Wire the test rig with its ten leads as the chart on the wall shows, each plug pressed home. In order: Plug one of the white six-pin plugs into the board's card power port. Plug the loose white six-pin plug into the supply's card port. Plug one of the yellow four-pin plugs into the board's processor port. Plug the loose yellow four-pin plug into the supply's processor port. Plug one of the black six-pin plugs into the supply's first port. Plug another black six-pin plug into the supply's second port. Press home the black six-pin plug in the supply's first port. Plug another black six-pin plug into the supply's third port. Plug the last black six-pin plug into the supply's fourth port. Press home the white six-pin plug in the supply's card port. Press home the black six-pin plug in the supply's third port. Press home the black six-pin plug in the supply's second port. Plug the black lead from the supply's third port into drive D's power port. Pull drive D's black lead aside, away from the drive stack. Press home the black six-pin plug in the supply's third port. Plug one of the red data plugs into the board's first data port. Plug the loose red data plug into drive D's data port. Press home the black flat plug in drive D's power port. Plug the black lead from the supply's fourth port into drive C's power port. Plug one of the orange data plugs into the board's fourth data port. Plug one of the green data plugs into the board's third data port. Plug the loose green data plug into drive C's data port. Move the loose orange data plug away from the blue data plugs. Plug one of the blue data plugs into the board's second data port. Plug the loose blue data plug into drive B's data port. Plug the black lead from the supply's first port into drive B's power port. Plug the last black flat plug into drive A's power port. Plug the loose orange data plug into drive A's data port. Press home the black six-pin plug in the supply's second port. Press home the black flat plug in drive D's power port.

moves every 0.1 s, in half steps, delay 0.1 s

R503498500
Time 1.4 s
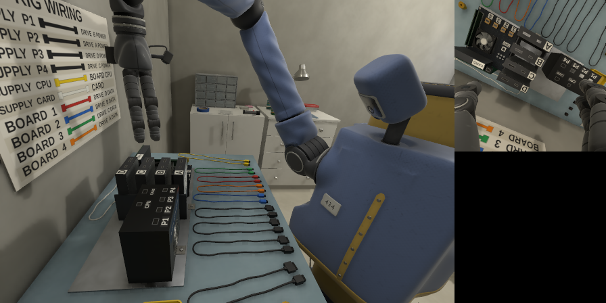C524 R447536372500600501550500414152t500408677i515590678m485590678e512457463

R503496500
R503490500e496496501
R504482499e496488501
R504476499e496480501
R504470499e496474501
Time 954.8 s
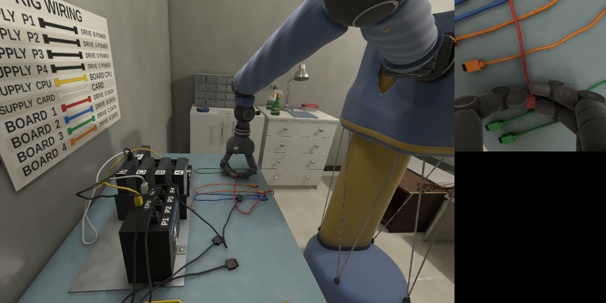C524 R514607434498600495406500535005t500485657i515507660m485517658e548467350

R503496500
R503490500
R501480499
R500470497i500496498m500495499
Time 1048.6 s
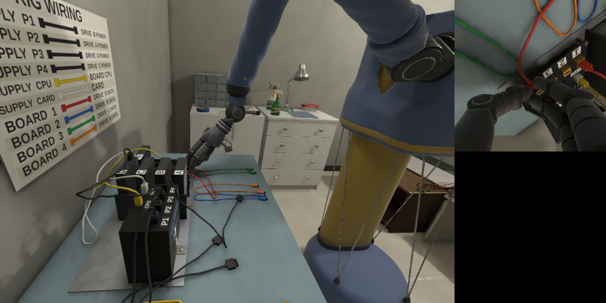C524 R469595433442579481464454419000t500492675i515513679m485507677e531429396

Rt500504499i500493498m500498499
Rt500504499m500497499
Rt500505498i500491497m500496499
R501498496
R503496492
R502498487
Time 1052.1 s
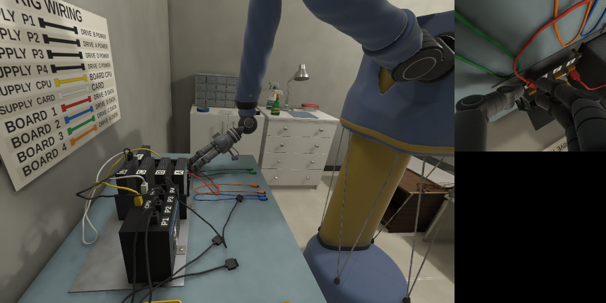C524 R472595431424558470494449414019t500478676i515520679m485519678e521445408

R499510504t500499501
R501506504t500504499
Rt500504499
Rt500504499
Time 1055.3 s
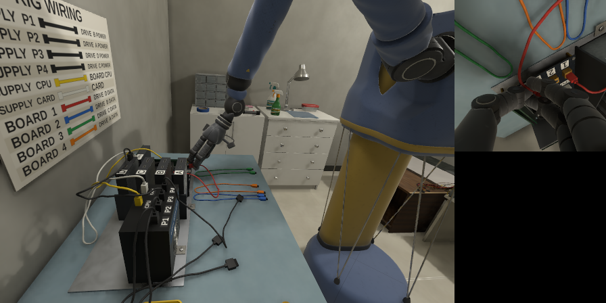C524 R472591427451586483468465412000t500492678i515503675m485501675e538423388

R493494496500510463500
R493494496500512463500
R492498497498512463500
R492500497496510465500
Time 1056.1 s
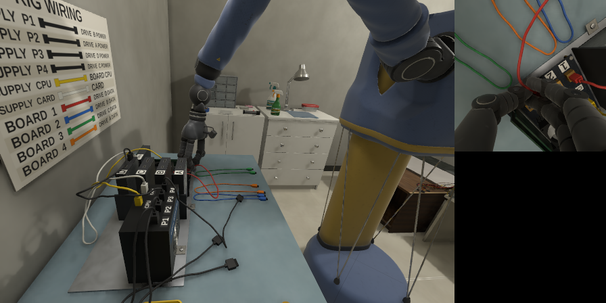C524 R469592425491599486445484418000t500493678i515503675m485501675e535424393

hold
R511490509
R524482519500502500500
R532484539504510499500
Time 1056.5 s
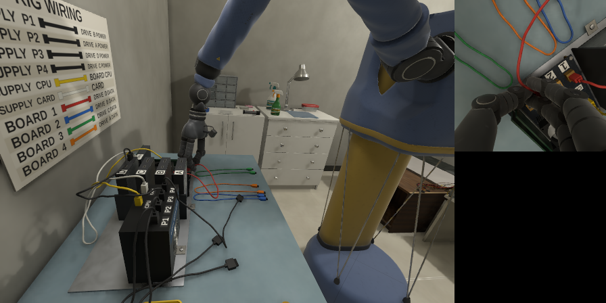C524 R470592426492599486445484418000t500492678i515503676m485501676e536423393

R536494557510520493500
R536504568511528489500
R537510573511530489500m500498500
R535514570511528489500m500499500
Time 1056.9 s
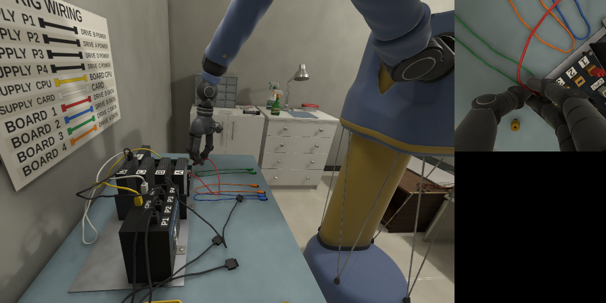C524 R477590437494600492434490425000t500492678i515503676m485501676e536422392

R529516561510522490500
R525522546506514494500
R518528533503508497500
R514530526
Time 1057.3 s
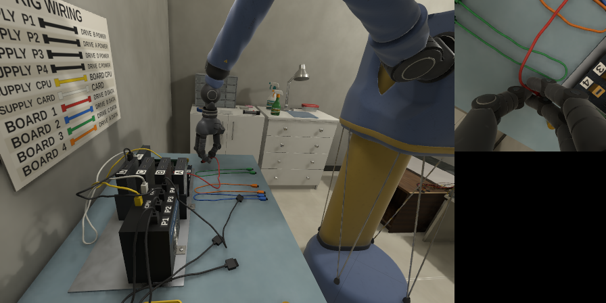C524 R484595449500600499422499437000t500492678i515503676m485502676e533426395

R511528520
R508518514
R504506507501500501500
Rm500498500
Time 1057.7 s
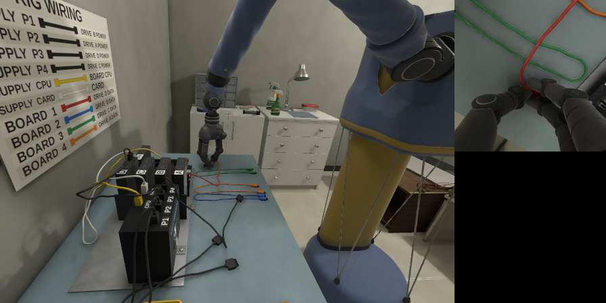C524 R486601454501600500421500438000t500493677i515503676m485502676e530430397

Rt500509496i500499500m500497500
Rt500510495i500498499
R501498501t500505496i500502500m500501500
R501496501t500493499i500512502m500513502
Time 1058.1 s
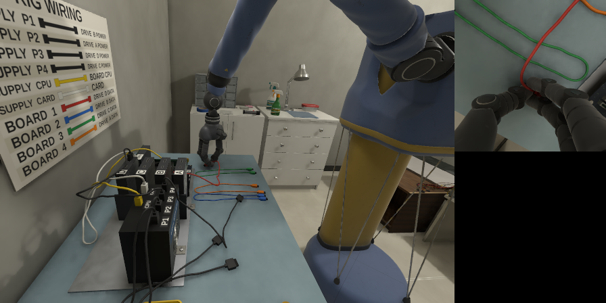C524 R486601454500600500421500438000t500493677i515503676m485502676e530430397

Rt500482499i500519502m500522502
R503494500t500480500i500520502m500523502
Ri500515501m500516501
Rt500493500i500508500
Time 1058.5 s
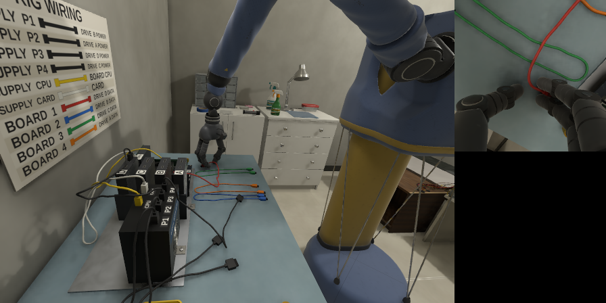C524 R486601454500600500421500438025t500475676i515522678m485522678e531430397

Rm500503500
hold
hold
hold
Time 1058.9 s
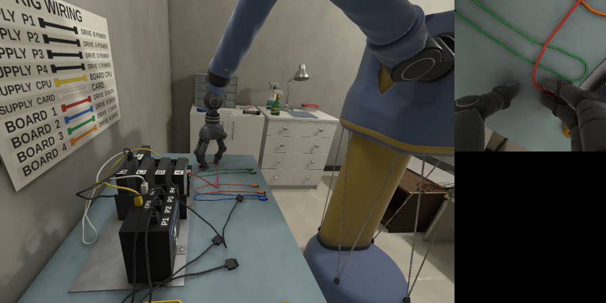C524 R486601454500600500421500438034t500471676i515528678m485527678e531430397

hold
R501496504494500491500
R500494506492498483500
R497496508489498480500
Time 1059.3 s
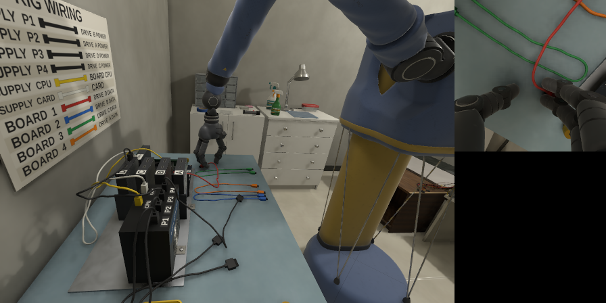C524 R486600454504600498422502438034t500471676i515528678m485527678e530430398

R497498506489500480500
R499502504493500487500
R501508501
R507508499m500501501
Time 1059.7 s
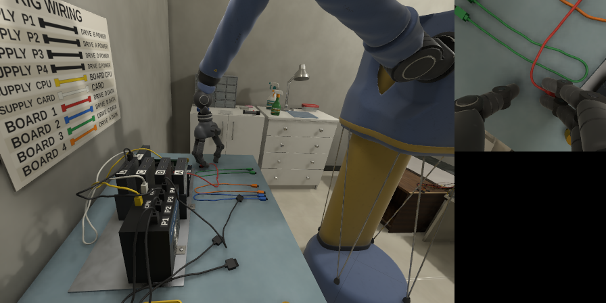C524 R485600454515599493423507437034t500471676i515528678m485526677e526434404

R510506496m500502502
R510506493
R510506493
R509506494m500504502
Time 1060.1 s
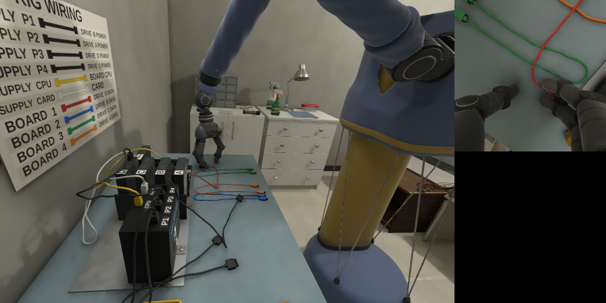C524 R486600453514599493422507437033t500471676i515528678m485525677e526434404

Rm500504503
Rm500505503
Rm500506503
Rm500507503
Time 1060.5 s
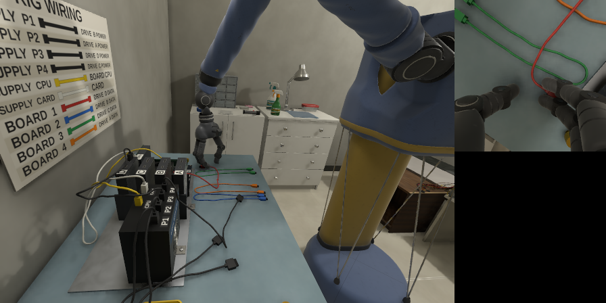C524 R486600453514599493422507437033t500471676i515528678m485525677e527433404

R506504500m500507504
R504498501m500508504
R504490504m500508504
R507484507m500508503
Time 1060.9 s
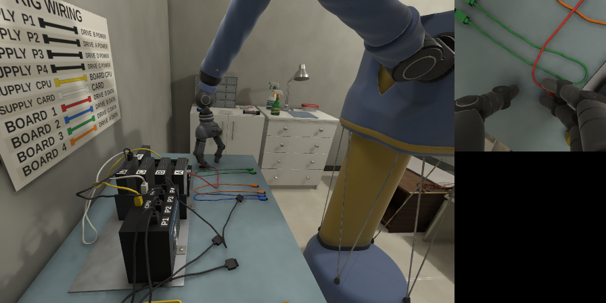C524 R486600453515599493422507437034t500471676i515528678m485526679e527433404

R510474510499500499500
R514466511m500498498
R513468510m500495497
R506482506
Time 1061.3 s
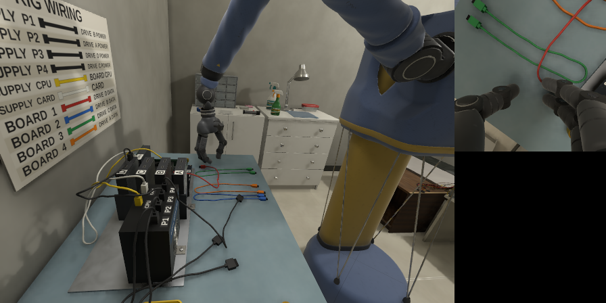C524 R488595455515599492422507437036t500471676i515528678m485531680e528431403

hold
hold
R501498501
hold
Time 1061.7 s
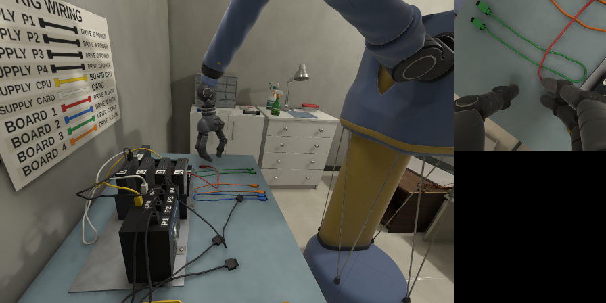C524 R488594455515598492422507437034t500471676i515528678m485528678e528430403

Rt500503500i500497500m500497500
R503498500501494513500t500504500i500495500m500495500
R500498497503488525500t500504500m500495500
R501498496502486531500t500504500i500495500m500495500
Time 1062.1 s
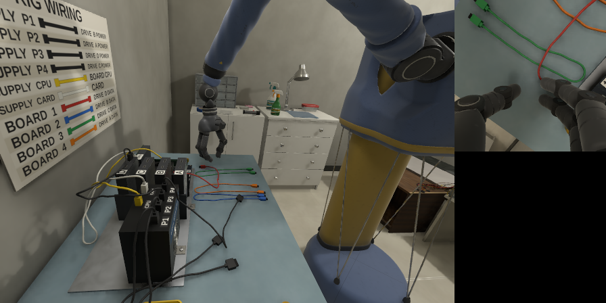C524 R488594455510599493424503435028t500474676i515524678m485525678e529429402

R500500497504486533500t500504500i500496500m500496500
R501500499502486531500t500502500i500499500m500498500
R501500499500486531500t500501500i500498500m500498500
R500500497498486533500t500503499i500498499m500497499
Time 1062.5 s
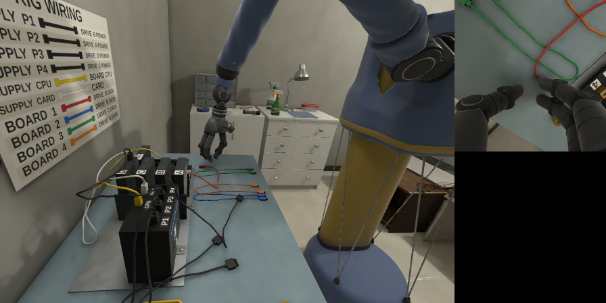C524 R487594454487599495433487427020t500478676i515521678m485521678e533426396

R500500500498486533500t500501500i500499500m500499500
R500500500497486534500t500503499i500498499m500497499
R501502499495486532500t500506498i500495499m500495498
R501502499494486531500t500501500i500499500m500499500
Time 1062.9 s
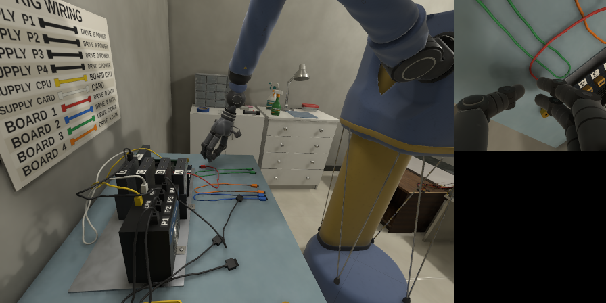C524 R486594453465593490446471421016t500480676i515519677m485518677e532427396

R500504500491486531500t500497501i500502501m500503501
R500502500490486532500t500496502i500503501
R501502501491486531500m500502501
R501502501493492521500
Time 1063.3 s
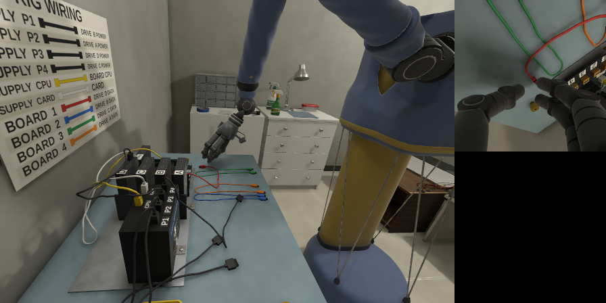C524 R485595453446582481463457418017t500479676i515519678m485519678e527432405

hold
hold
hold
hold
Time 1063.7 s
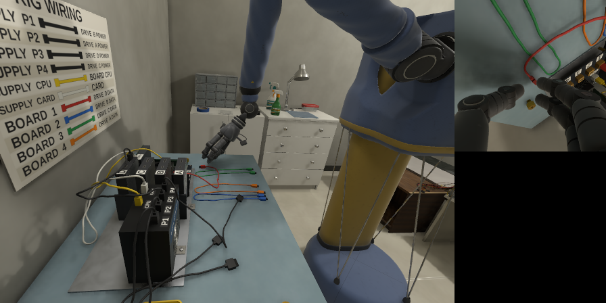C524 R485595453442578478467453418018t500479677i515519678m485519678e524437409

hold
hold
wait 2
R493504496501494501500t500501499m500499499
R483510491504490504500t500505498i500497499m500496498
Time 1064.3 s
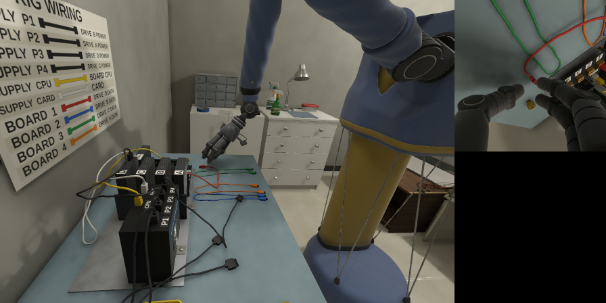C524 R485596452442578478468453418018t500479677i515519678m485519678e523437410

R479512490504488507500t500502500i500499500m500499500
R482508490503490506500t500505499i500497499m500496499
R486506494501494504500t500508497i500494498m500494498
R492506497501496501500t500499501i500499501m500500501
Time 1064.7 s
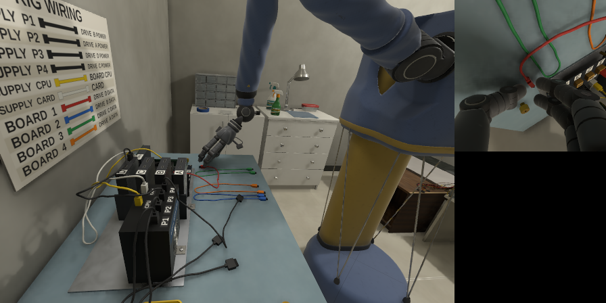C524 R480598450441577475476454415010t500484675i515517677m485516677e522440411

R496508499t500500501i500500501m500500501
R499506499t500495502i500502501m500503501
R500504500t500497501
Rt500495502m500502501
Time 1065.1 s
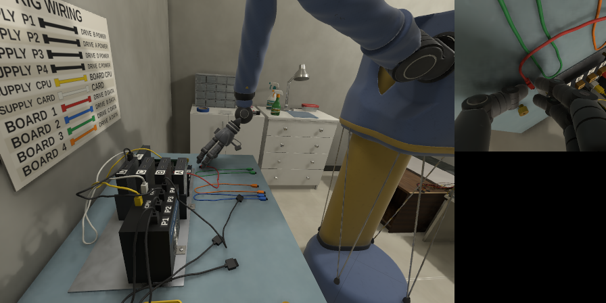C524 R479600449441577475477454414008t500485675i515516678m485516677e522441411

hold
Rt500494502
R500502500t500499502i500497500m500496500
R499502499t500501502i500496501m500494500
R494502497t500501502m500494500
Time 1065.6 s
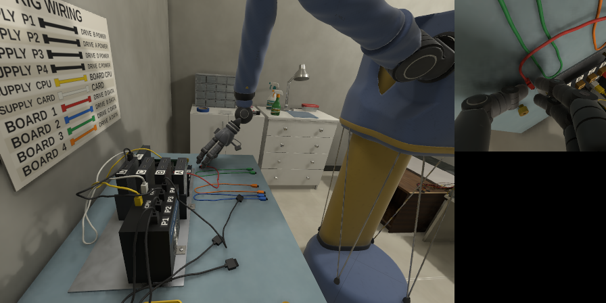C524 R479600449441577475477454414007t500486675i515515678m485516678e522441411

R494504497t500502501i500495500m500494500
Rt500503501i500494500m500494500
R503504500t500499501i500497499m500498499
Rt500501499i500495497m500498498
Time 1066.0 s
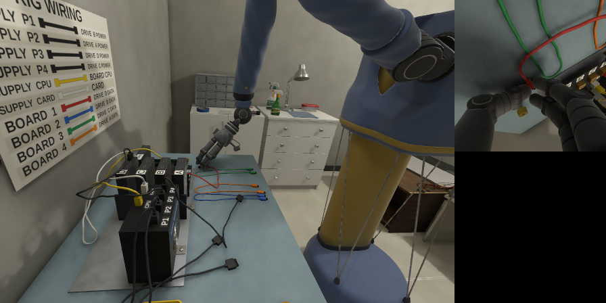C524 R478600449441577475477454414000t500491676i515513679m485508679e522441411

Rt500503498i500493496m500497497
hold
R503502500t500503499i500492497m500497499
hold
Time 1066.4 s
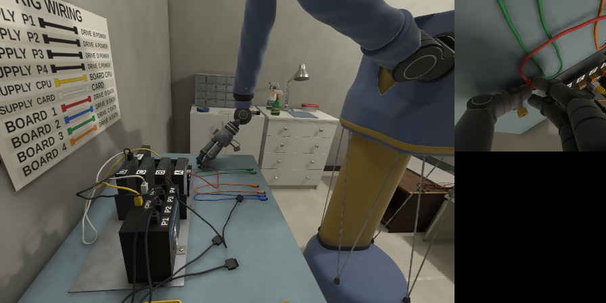C524 R478601449441577475477454414000t500492675i515513678m485506676e522441412

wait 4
R503496500
R503492500
R501488501
R503484503t500501500i500494498m500501500
Rt500499501i500496499m500502501
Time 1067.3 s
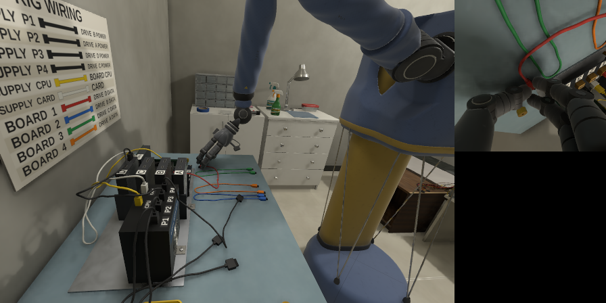C524 R478600449441577475477454414000t500491675i515512678m485505676e522440411

hold
R501496501t500501500
hold
hold
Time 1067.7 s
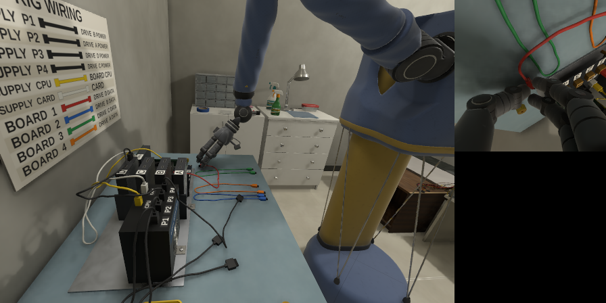C524 R478599449441577475477454414000t500489676i515512678m485507677e522440411

hold
R499488490500516500500
R496480479500532500500
R496476470500538500500t500503499i500496499m500499500
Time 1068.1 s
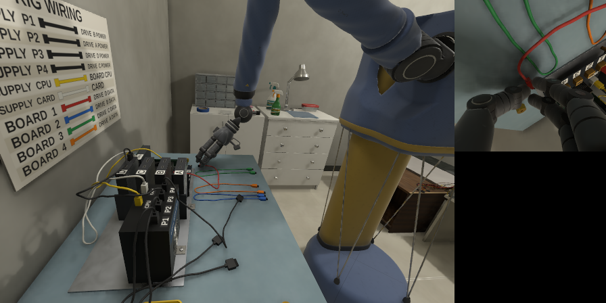C524 R477598447439577479471454416000t500489676i515512678m485507677e524438409

R498480469500538500500t500504498i500495498
R493486465501538499500t500505498m500498499
R492490463501540499500i500494498m500498499
R491490462503540500500t500505498i500493498m500498499
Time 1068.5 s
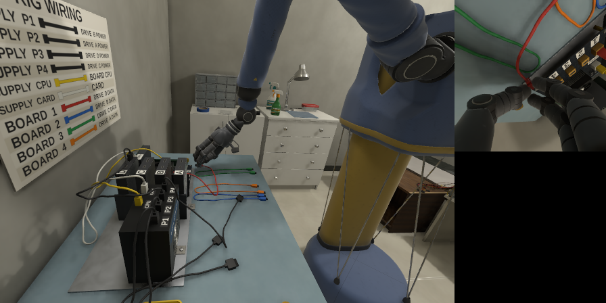C524 R476595441436577496449453428000t500490676i515512679m485506677e532425400

R489490463503538500500t500506497i500492497m500498499
R493492473503528500500
R497494486503516500500
R497496491500510500500t500504499i500493497
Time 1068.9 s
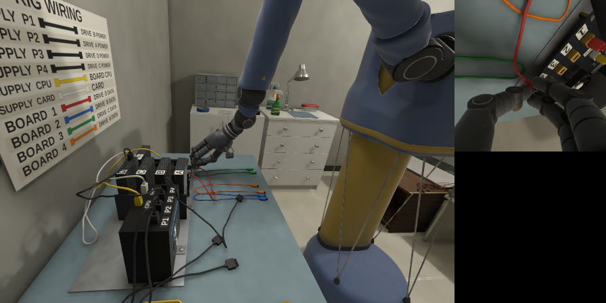C524 R474594435437577511434454441000t500491675i515512679m485505676e538419393

R499494493500510500500t500503499m500499500e499502504
R499494493500510500500t500501500i500495498m500501501e488496534
R496494493501508501500e477490568
R497496494500508500500e471492587
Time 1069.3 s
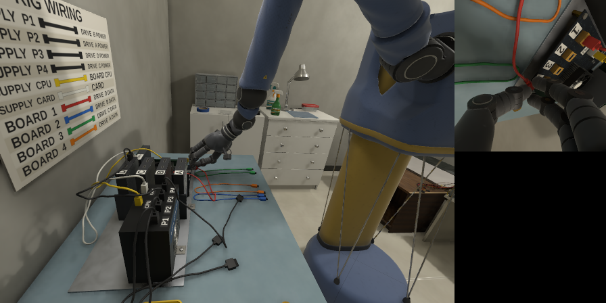C524 R473593433438577515430454445000t500490676i515512679m485506677e538417394

R500498492500508500500e471498590
R500500492500498500500e480506556
R496500496500478500500t500503499e494510503
R493498501501466501500e500514469
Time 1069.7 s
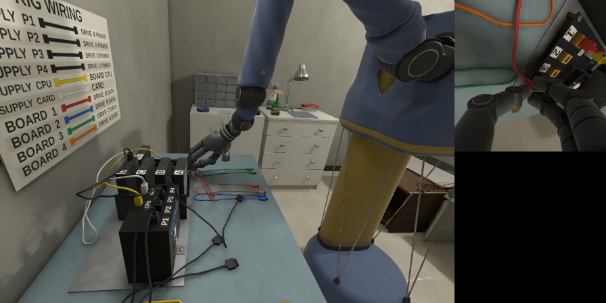C524 R472594431438577515430454445000t500490676i515512679m485506677e534415410

R493496504500462503500e499520462
R494496506499462501500m500499500e496528465
R493496507497462500500t500504498i500494497m500498499e492536466
R491498506497462500500t500505498i500493497e485546470
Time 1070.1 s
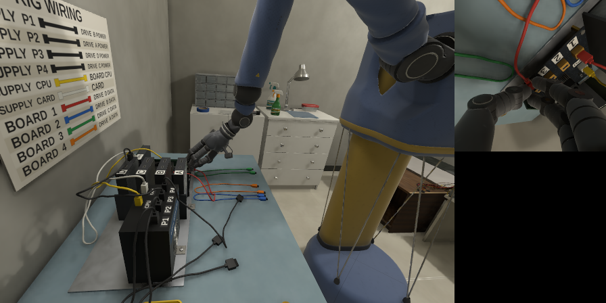C524 R470594431436576499447455428000t500490676i515512679m485506677e535417403

R490498504497462500500m500498499e478550488
R491500506497468500500t500506497i500492497m500498499
R491502506499478501500
R494500503499488501500
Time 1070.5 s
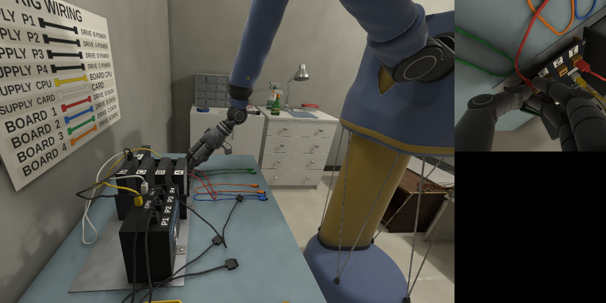C524 R468594431438577483466455418000t500491675i515512679m485505677e532425399

Rt500504498
R501498501t500505498
Rt500503499i500494498m500499500
Rt500501500i500495498m500501500
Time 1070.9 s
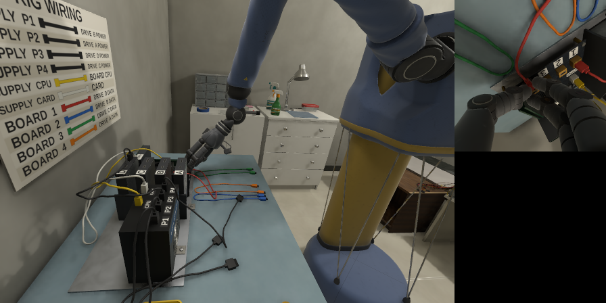C524 R468595431438576481469454417000t500491675i515512679m485505676e531426400

R504500501
R507500502t500503499i500494498
R507500502i500493498m500499500
Rt500504498i500492497m500498499
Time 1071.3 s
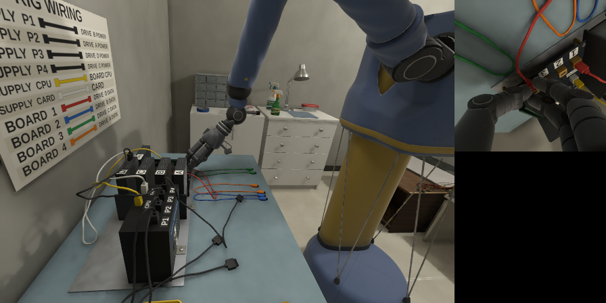C524 R468595431438576481469454417000t500491675i515513679m485506677e531427401

Rm500497499
Rt500505498i500491496
hold
Rt500502500i500496499m500499500
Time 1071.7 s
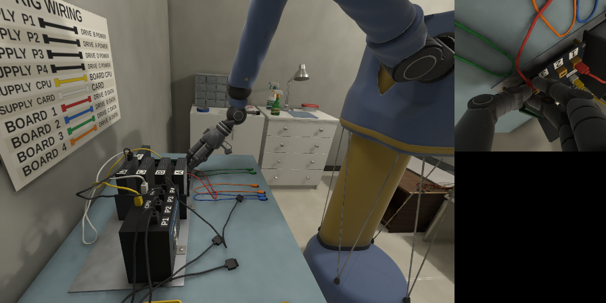C524 R468595431438576481469454417000t500492675i515512679m485505676e531427401

R504498501t500499500i500500501m500501500
R504496501t500498500i500502500m500502500
Rt500497500i500503500m500503500
Rt500496500i500504499m500505500
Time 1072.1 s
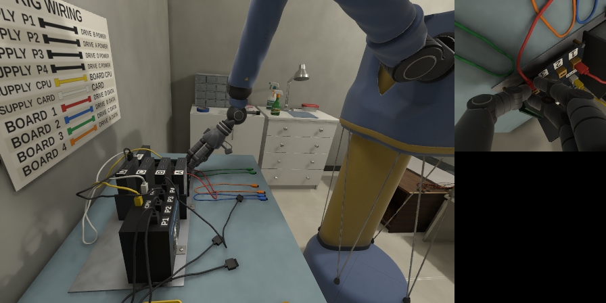C524 R468595431438576481469454417000t500490675i515514679m485506676e531426401

R503498503t500492500i500505499m500508500
Rt500490501i500503499m500508501
Rt500489502i500501499m500506501
Rt500489503i500499500m500504501
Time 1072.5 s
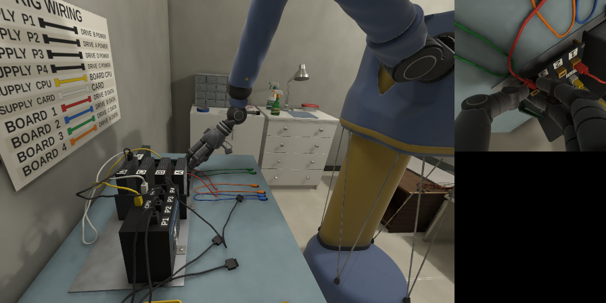C524 R468594431438576481469454417008t500486674i515519678m485514677e531426400

Rt500489504
Rt500493503
R501502504500498500500t500495502i500499499m500499500
R506502506504490507500t500496502m500499500
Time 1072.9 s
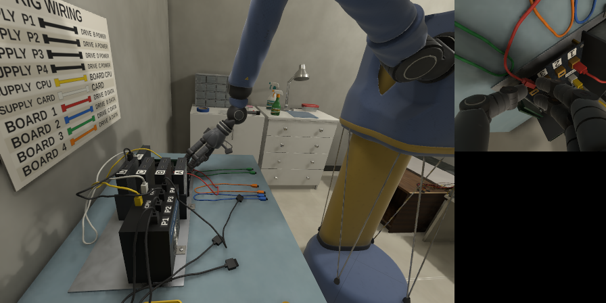C524 R468594431438576481469454417011t500484674i515518678m485517678e531426400

R508500506507480516500i500501500m500501500
R510500507507476521500
R510502507505474523500m500502501
R510504507504474521500t500495502
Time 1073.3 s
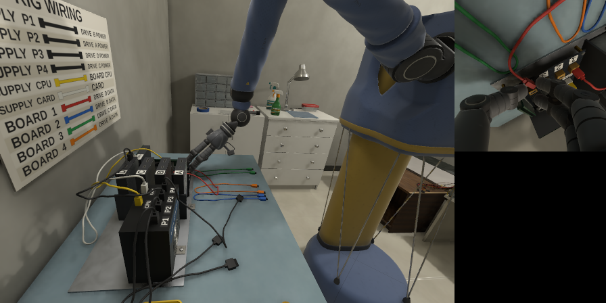C524 R470594431433570475486455412011t500484675i515518678m485517678e528431403

R508506506503474523500t500494503
R507508507501474524500t500493503
R507510507498474524500t500492503
R504512507496478518500t500490504
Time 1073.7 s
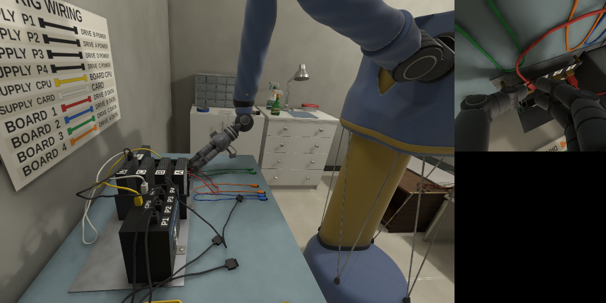C524 R471595432428560464510458410011t500485675i515518678m485519678e521443410

R503514506496484513500t500489504
R503514503497490508500t500487505
R501516499t500485505
Rt500484506
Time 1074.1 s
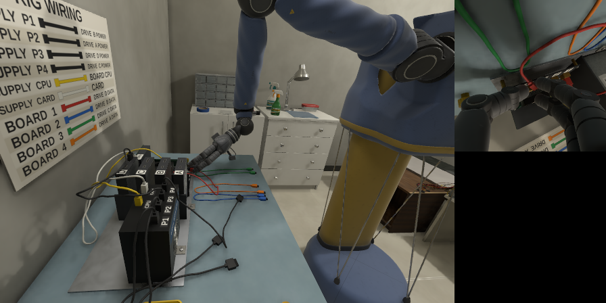C524 R471595432427553457522459412009t500487674i515518678m485518678e516455419

R501514499t500482506
Rt500481506
Rt500479507
Rt500478507
R501522499t500477507
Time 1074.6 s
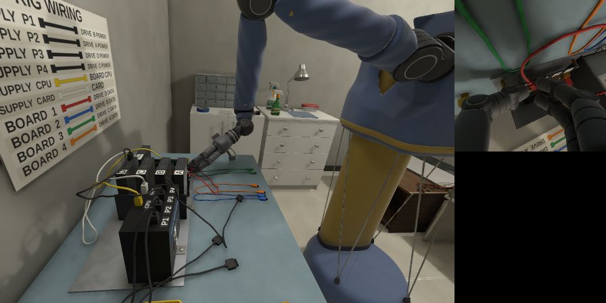C524 R471595432426552457523459412009t500487674i515518678m485518678e516456420

R501530499t500476507
R501532499t500473508
R503530497t500471508
Rt500469509
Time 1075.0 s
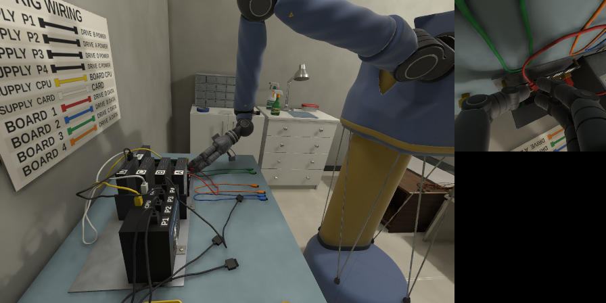C524 R471596433426551457523459412008t500488673i515518678m485518678e515458420

Rt500467509
Rt500466509
R506534494t500465509
R507542493t500464510
Rt500462510
R509542492t500461510
